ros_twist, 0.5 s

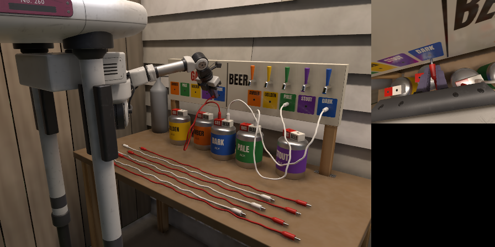R 926 125 293, 62 8 -78, 1 -99 -10, 14. Base. Camera -215 -724 539, 71 65 -27, 67 -74 -1

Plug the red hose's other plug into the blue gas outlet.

twist: {linear: {x: 0.004, y: -0.001, z: 0.002}, angular: {x: -0.01, y: 0.06, z: 0.00}}
gripper: {position: 0.000}
cmd_vel: {linear: {x: 0.000, y: 0.000}, angular: {z: 0.000}}
